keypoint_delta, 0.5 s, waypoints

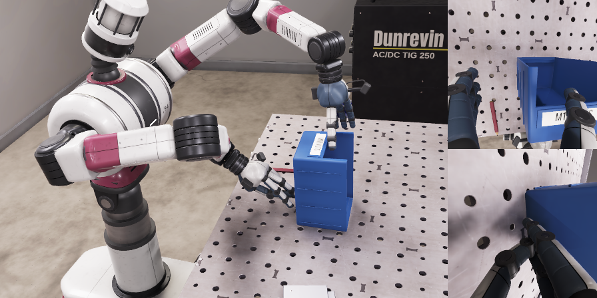R 86 887 1193, 75 62 -25, 59 -79 -20, 0, tips 0 23 137, 23 9 156, 0 31 156, -23 9 156. L 238 708 1225, 11 98 -17, -38 -12 -92, 126, tips 0 76 145, 23 -74 147, 0 -74 147, -23 -74 147. Camera 914, -5 51 86, 100 10 0

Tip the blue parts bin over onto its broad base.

R503500499499499501499499501t500509490i500500500m500486500r500500500 L426493526499500499499500499
